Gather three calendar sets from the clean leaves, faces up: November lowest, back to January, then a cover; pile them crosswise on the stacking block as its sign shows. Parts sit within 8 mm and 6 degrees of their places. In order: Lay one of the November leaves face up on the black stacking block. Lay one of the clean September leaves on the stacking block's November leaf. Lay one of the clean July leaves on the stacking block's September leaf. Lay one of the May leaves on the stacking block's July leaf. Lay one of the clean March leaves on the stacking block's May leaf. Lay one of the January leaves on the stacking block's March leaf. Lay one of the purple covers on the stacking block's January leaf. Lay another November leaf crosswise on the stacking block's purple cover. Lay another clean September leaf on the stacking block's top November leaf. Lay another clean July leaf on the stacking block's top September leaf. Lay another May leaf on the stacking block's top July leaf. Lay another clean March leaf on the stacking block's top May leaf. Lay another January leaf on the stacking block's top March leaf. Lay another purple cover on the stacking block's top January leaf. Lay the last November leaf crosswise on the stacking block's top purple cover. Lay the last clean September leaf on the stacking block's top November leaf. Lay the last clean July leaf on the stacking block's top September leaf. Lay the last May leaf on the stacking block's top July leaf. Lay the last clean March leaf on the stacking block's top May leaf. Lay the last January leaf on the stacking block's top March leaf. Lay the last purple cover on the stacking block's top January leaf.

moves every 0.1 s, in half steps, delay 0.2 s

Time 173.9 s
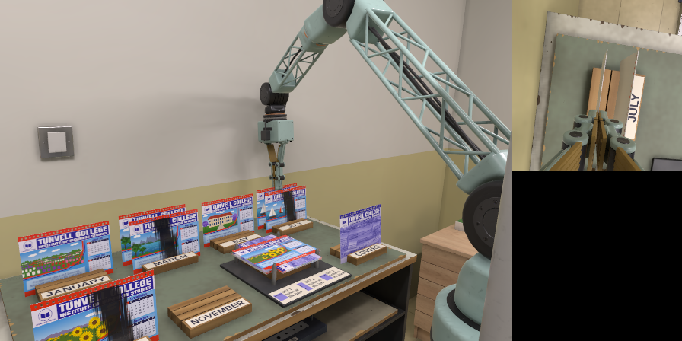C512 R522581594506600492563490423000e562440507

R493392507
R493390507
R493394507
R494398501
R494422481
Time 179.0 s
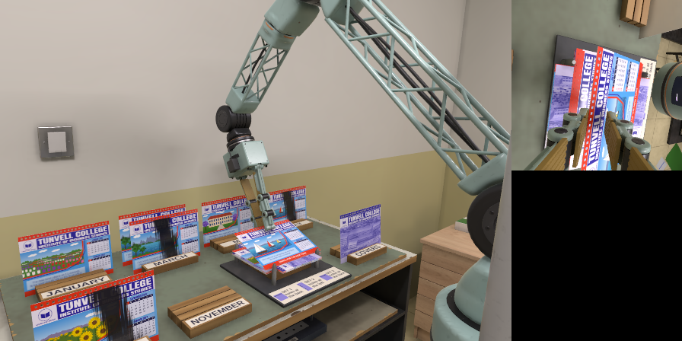C512 R508596511530588463556452432026e537435483

R493522510
R493514510
R490504510
R492498509
hold
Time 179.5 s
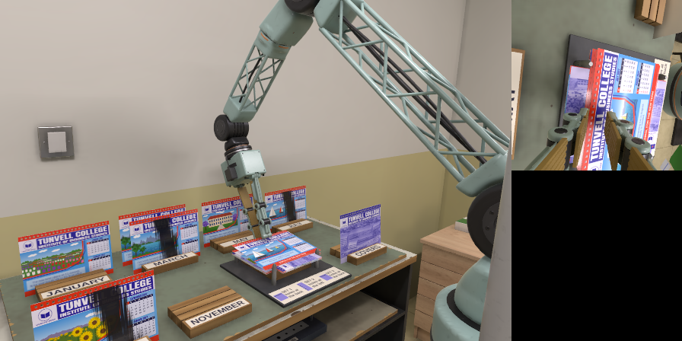C512 R506601513530588463556453432026e534438486

R499500502
hold
hold
R499484502
R497466505500500500483
R483444518505500503500
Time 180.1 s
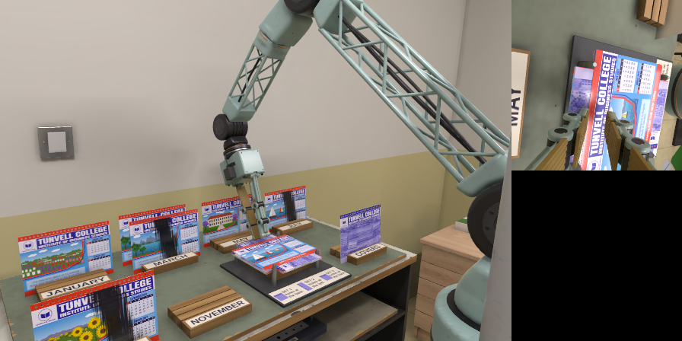C512 R505598514529588464556453432026e535438486

R470438533510500507500
R467444538513500509500
R470462537512500508500
R473476532509500508500
R470478533509500508500
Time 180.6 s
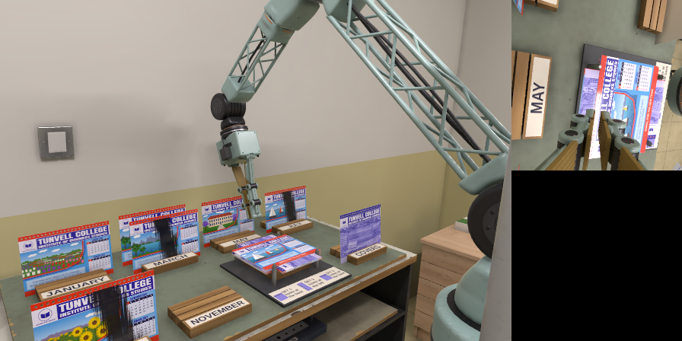C512 R498585522524593472559463428008e539431480

R463470543512500511500
R449464557516500511500
R437462571520500514500
R432466574520500516500
R435478570519500515500
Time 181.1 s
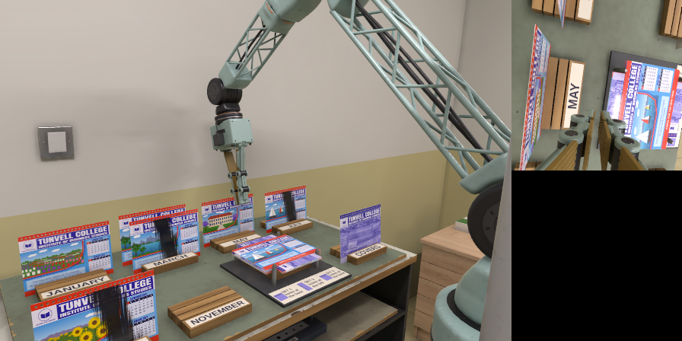C512 R486577534515597482562476425008e540429479

R445492559515500513500
R458502539512500508500
R476506525
R489504512
R497502505
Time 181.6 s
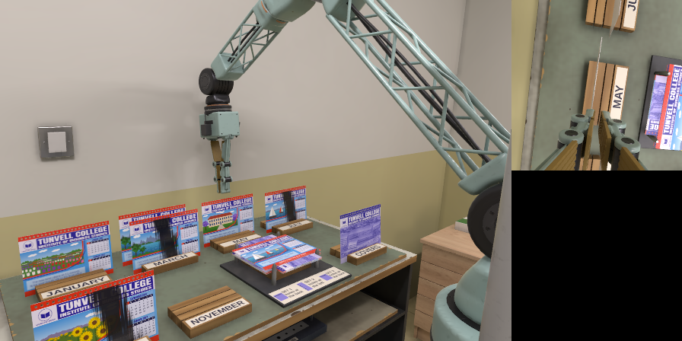C512 R473575547508599492563489423008e538432480

hold
hold
R507510505
R513516509
R520526514
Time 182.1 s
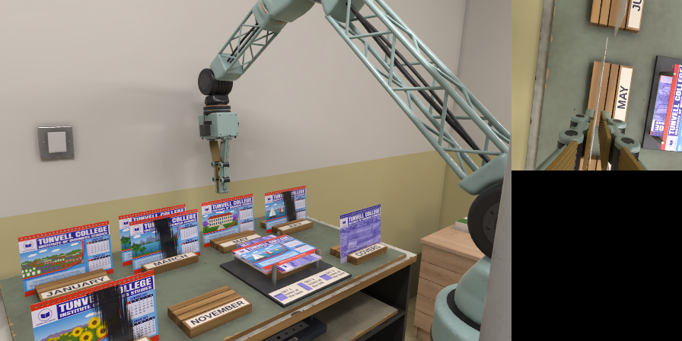C512 R474576548507599492563490423008e538432480

R521530512
R519528508
R513522506
R505514503502500501500
R502508501
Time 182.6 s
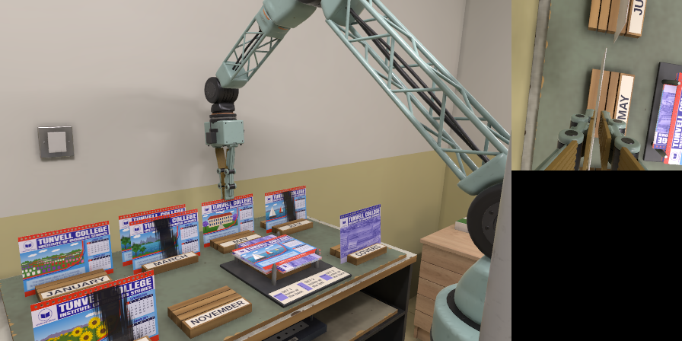C512 R478582551507599492563490423008e539434484

hold
R500500500500500500500
hold
R500500500500500500492
hold
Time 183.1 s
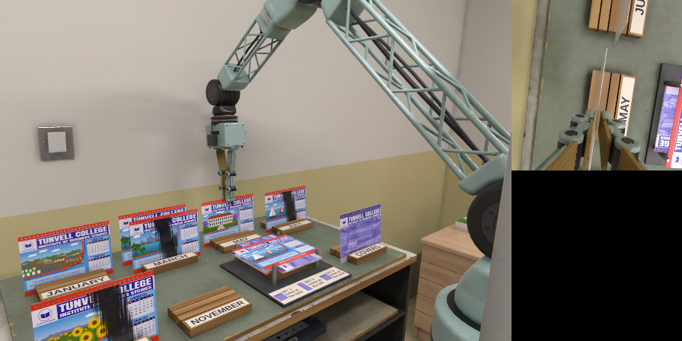C512 R478583551506600492563490423008e539434484

hold
hold
R500492500
R499478502
R499456502
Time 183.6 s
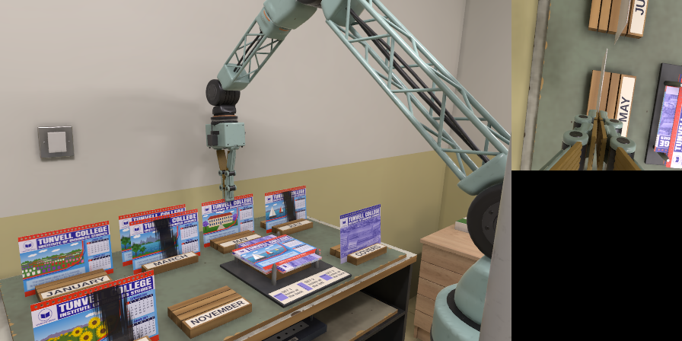C512 R478583551506600493563490423000e539434484

R499434502
R508424488497500498500
R523428467492500494500
R540450445488500489500
R553468427485500487500
